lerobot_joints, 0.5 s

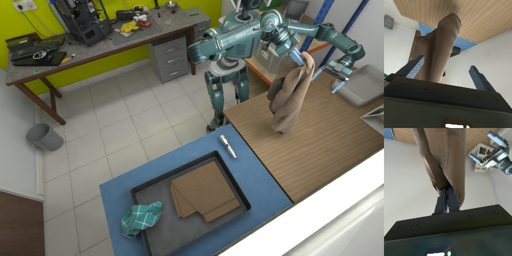R joints 124 41 -84 95 97 -65 27, 532 -87 533, 66 47 -58, -58 81 0, 6. L joints 87 49 -75 78 130 -67 -56, 567 159 316, 15 -81 -56, 98 18 0, 110. Torso joints 405. Base. Camera 910 -745 1021, -50 21 -84, 44 90 -4
{"right_j1.pos": 124.3, "right_j2.pos": 40.5, "right_j3.pos": -84.2, "right_j4.pos": 94.7, "right_j5.pos": 96.9, "right_j6.pos": -65.2, "right_j7.pos": 27.0, "right_grip.pos": 5, "left_j1.pos": 86.9, "left_j2.pos": 49.1, "left_j3.pos": -75.1, "left_j4.pos": 78.2, "left_j5.pos": 129.9, "left_j6.pos": -66.8, "left_j7.pos": -56.1, "left_grip.pos": 100, "t1.pos": 404.9, "forward.pos": 0.0, "left.pos": 0.0, "turn_left.pos": 0.0}

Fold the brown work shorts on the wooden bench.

{"right_j1.pos": 124.4, "right_j2.pos": 40.6, "right_j3.pos": -84.1, "right_j4.pos": 94.8, "right_j5.pos": 96.7, "right_j6.pos": -65.0, "right_j7.pos": 27.2, "right_grip.pos": 4, "left_j1.pos": 86.9, "left_j2.pos": 49.1, "left_j3.pos": -75.1, "left_j4.pos": 78.3, "left_j5.pos": 129.9, "left_j6.pos": -66.8, "left_j7.pos": -56.1, "left_grip.pos": 100, "t1.pos": 405.0, "forward.pos": 0.0, "left.pos": 0.0, "turn_left.pos": 0.0}
